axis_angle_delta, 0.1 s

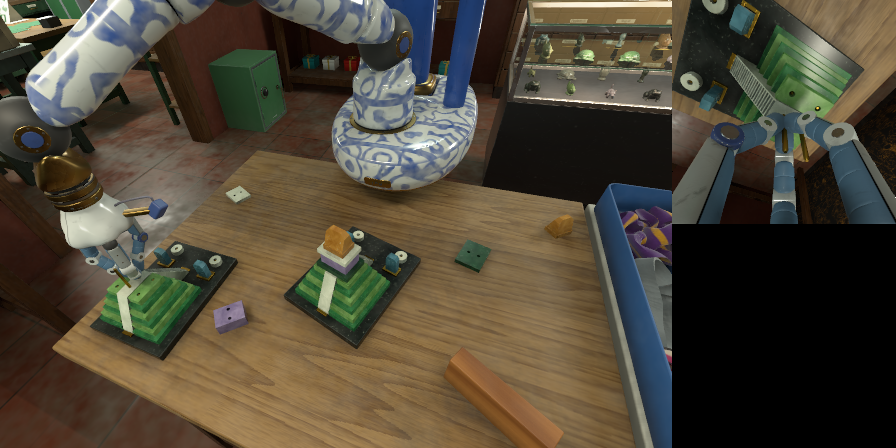R 600 -285 913, 4 0 -100, 100 3 4, 0, tips 0 -7 147, 7 4 146, -7 4 146. Base. Camera 777 189 1318, -65 -31 -69, -37 93 -7

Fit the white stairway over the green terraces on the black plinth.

position: 0.0 0.0 0.0; thumb: 0.0 -0.1 0.0; index: 0.1 0.0 0.0; middle: -0.1 0.0 0.0
base: 0.0 0.0 0.0
